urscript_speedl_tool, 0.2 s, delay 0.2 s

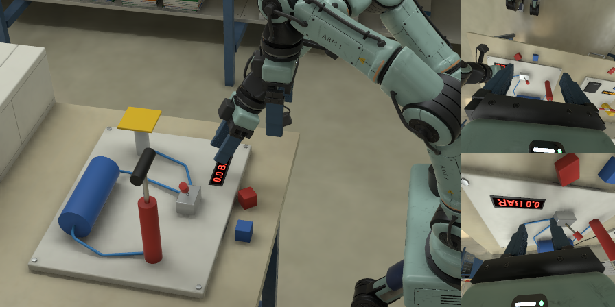R -38 1046 1283, -48 87 -13, 15 -6 -99, 47. L 75 811 1101, 0 100 0, -22 0 -98, 94. Camera 1144, -1 64 77, 100 1 0

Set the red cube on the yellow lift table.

speedl(in_tool([0.106, 0.141, -0.080, -0.22, -0.36, -0.41]), a=5) # right
rq_move(127) # right
speedl(in_tool([0.000, 0.000, 0.000, 0.00, 0.00, 0.00]), a=5) # left
rq_move(0) # left
